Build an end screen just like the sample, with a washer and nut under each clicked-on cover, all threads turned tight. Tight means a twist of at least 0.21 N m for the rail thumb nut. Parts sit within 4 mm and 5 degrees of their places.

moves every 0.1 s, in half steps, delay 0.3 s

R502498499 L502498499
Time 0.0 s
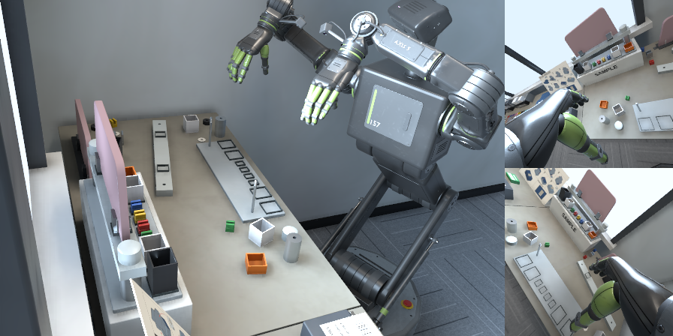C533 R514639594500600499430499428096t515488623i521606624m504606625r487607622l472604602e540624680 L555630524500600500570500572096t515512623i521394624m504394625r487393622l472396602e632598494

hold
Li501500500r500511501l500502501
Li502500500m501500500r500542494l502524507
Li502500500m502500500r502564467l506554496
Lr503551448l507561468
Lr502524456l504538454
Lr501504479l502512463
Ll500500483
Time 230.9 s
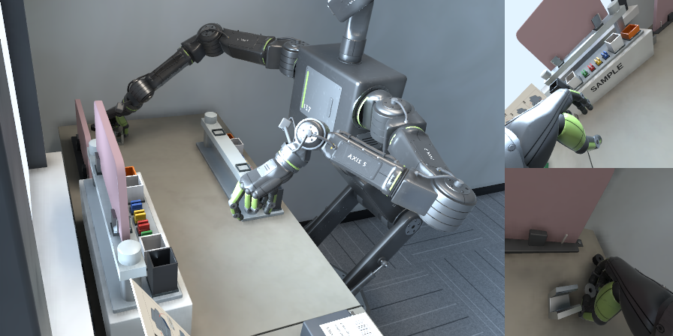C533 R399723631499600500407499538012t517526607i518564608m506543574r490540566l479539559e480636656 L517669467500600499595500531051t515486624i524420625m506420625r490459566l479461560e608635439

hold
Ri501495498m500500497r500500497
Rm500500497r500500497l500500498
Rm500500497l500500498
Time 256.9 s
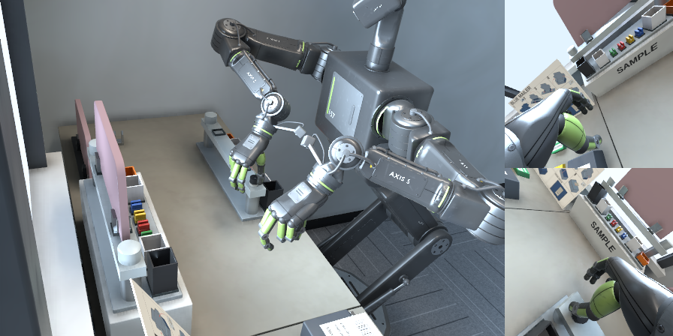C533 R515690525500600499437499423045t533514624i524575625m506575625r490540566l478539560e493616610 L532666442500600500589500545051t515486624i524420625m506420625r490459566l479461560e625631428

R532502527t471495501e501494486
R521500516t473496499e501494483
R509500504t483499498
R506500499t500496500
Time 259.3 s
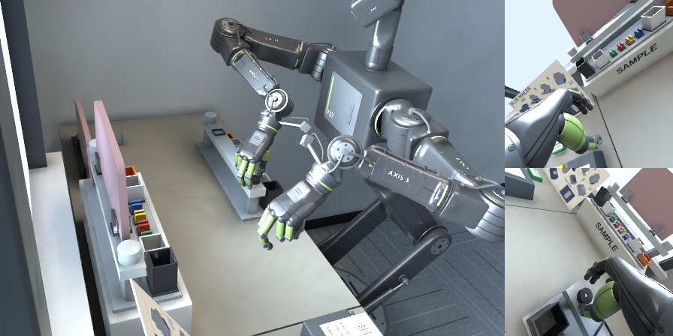C533 R521690528499600499439498421046t514514625i524575625m506575625r490540566l478539560e493617606 L531666442500600499589500545051t515486624i524420625m506420625r490459566l479461560e625631428

R463498508t497508500
R469500526t493509500
R477500539t487506500
R499502545t484499500
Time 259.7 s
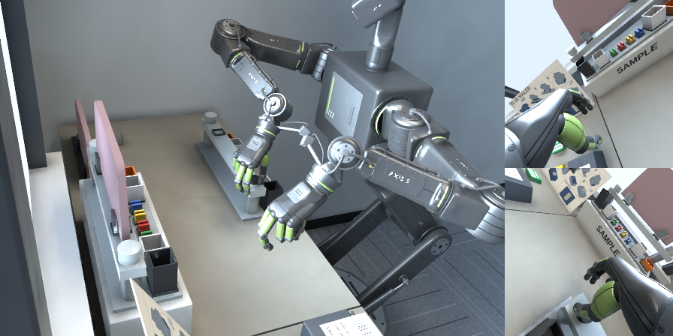C533 R517690523500600499439499421046t524514625i524575625m506575625r490540566l478539560e493617606 L531666442500600499589500545051t515486624i524420625m506420625r490459566l479461560e625631428

R521506543t485490501
R539506526t491485501
R546502503t497483502e499500470
R537500480t502487501e500496456
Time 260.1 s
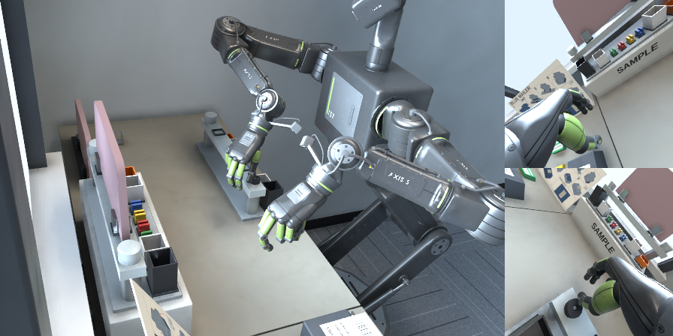C533 R513689528499600498438498421027t514533622i524575625m506575625r490540566l478539560e493617614 L531666442500600499589500545051t515486624i524420625m506420625r490459566l479461560e625631428

R522500466t506493501
R500500465t509498501
R481498472t509504501
R465498488t507509500
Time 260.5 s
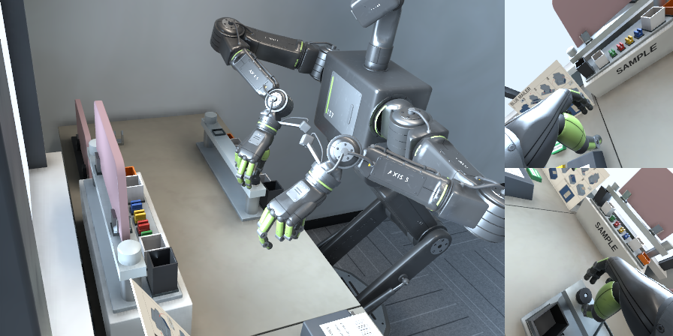C533 R520690529499600499439498421045t505515624i524575625m506575625r490540566l478539560e493617609 L531666442500600499589500545051t515486624i524420625m506420625r490459566l479461560e625631429

R459498506t503514500
R466500525t497517500
R474500539t490516499
R491502547t485511499
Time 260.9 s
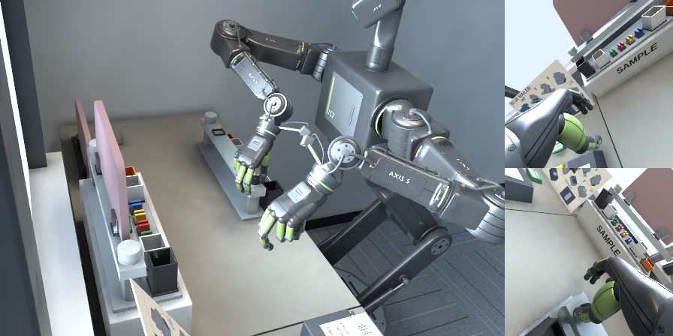C533 R517690523500600499439499421054t523506624i524575625m506575625r490540566l478539560e493617606 L531666442500600499589500545051t515486624i524420625m506420625r490459566l479461560e625631428

R508502549t478503500e504494526
R531504540t477491503
R549506524t480479505
R543508514t483470506
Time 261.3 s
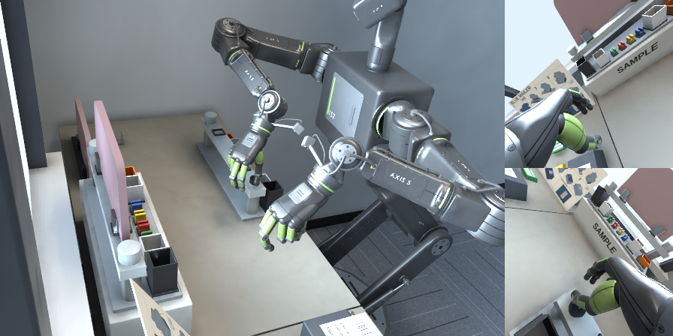C533 R515689528499600498438497421022t530538620i524575625m506575625r490540566l478539560e493617613 L531666441500600500589500545051t515486624i524420625m506420625r490459566l479461560e625631428

R528512511t488462507
R513514511t493461506
Rt497460505
Rt499457504
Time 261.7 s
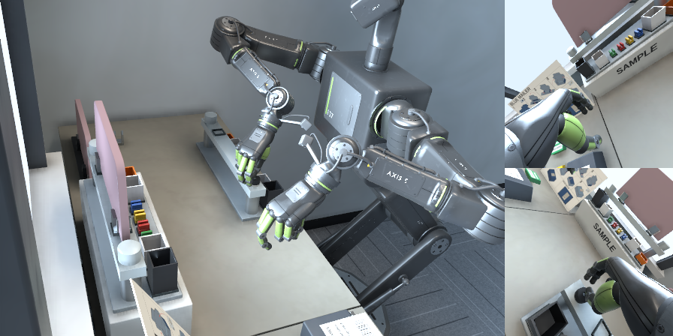C533 R520688531498600497439497421019t509540618i524575625m506575625r490540566l478539560e493616611 L531666442500600499589500545051t515486624i524420625m506420625r490459566l479461560e625631428

Rt502454503
Rt505453502
R509506515t507453502
R507486512502500499500t509454501
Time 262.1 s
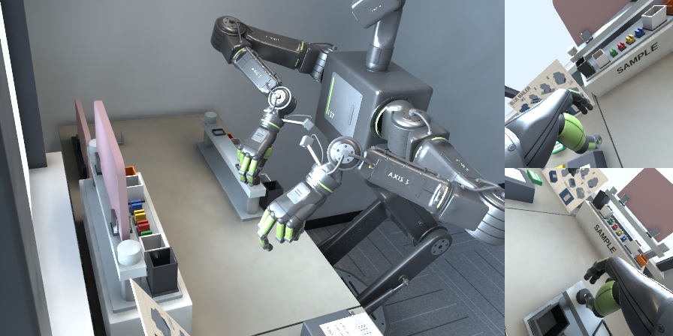C533 R520688530497600497439496421025t507534620i524575625m506575625r490540566l478539560e493616611 L531666441500600500589500545051t515486624i524420625m506420625r490459566l479461560e625631428

R510482513501500497500t509456500
R503492510501500497500t504501500
R501510506t499524502
R499518503t498527501
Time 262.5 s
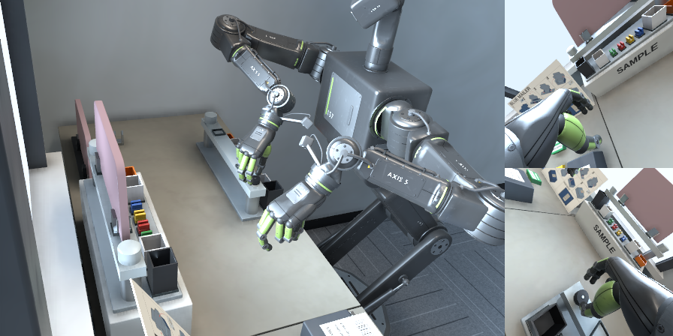C533 R520686531498600498439497421065t514495624i524575625m506575625r490540566l478539560e494614612 L531666442500600499589500545051t515486624i524420625m506420625r490459566l479461560e625631428

R499518503t499518500
R499514503
R502510503e501502490
Re500496496
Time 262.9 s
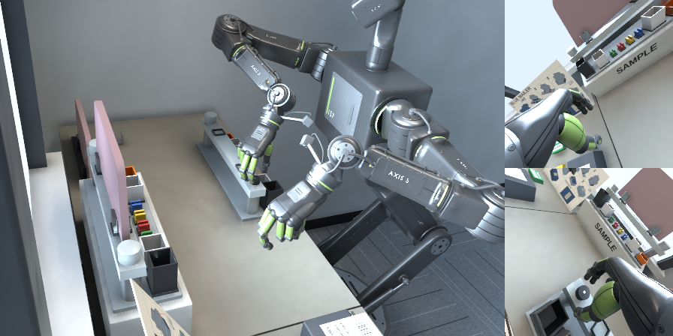C533 R521688531500600499439499421046t515514625i524575625m506575625r490540566l478539560e493616612 L531666442500600499589500545051t515486624i524420625m506420625r490459566l479461560e625631428

R501498502
hold
hold
R503500482
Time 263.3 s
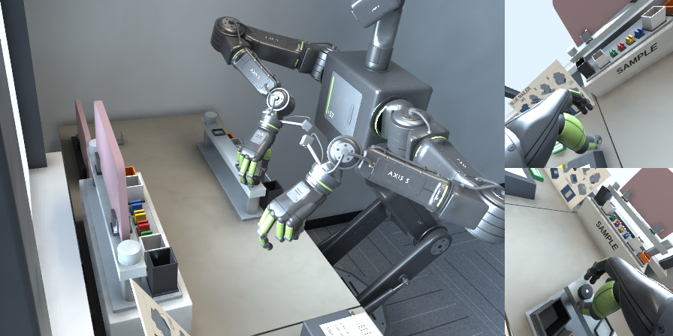C533 R521690532499600499439499421041t515519625i524575625m506575625r490540566l478539560e493617611 L531666442500600499589500545051t515486624i524420625m506420625r490459566l479461560e625631428

R505502462
R498502457
R481498465
R465498481t499504499
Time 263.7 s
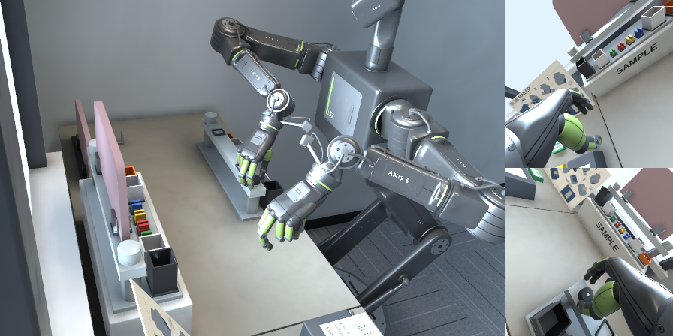C533 R521690527500600499439499420043t515517625i524575625m506575625r490540566l478539560e493617607 L531666442500600499589500545051t515486624i524420625m506420625r490459566l479461560e625631428

R457498502t498505499
R463498524t495505499e499492538
R477500544t492501500
R500502551t491496500
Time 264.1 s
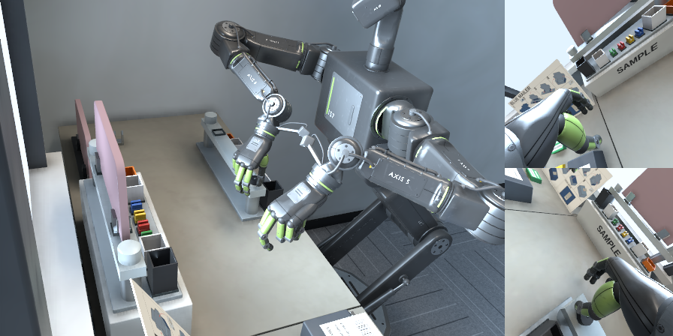C533 R517690522500600499439499420042t520518625i524575625m506575625r490540566l478539560e493618604 L531666442500600500589500545051t515486624i524420625m506420625r490459566l479461560e625631428

R521502548t493492501
R543500533t497489501
R552500518t501490501
R536500506t503494501
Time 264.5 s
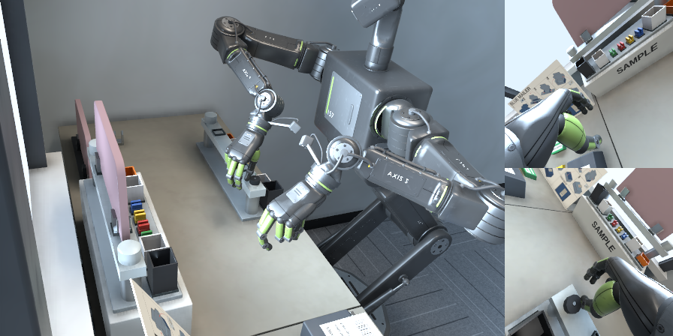C533 R514690530499600499439499421033t511526623i524575625m506575625r490540566l478539560e493617614 L531666442500600499589500545051t515486624i524420625m506420625r490459566l479461560e625631428

R515500502t504499501
Rt503502500
R500498504
Rt501502500
